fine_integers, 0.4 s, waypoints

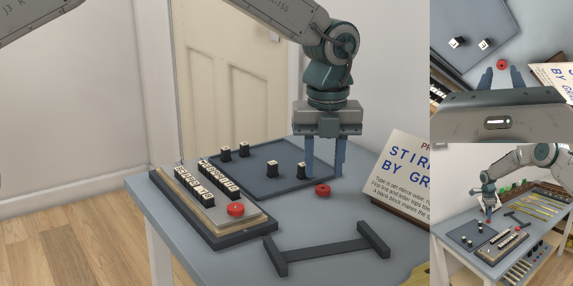R 709 -52 49, -1 0 -100, 91 -42 -1, 38. Base. Camera 283 -721 440, 30 87 -39, 94 -34 -5
70913,-5247,4929,-26377,-16925,124,3814,0,0,0

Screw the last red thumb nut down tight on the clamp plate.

71020,-5263,1615,-26377,-16913,140,3814,-4,0,-10
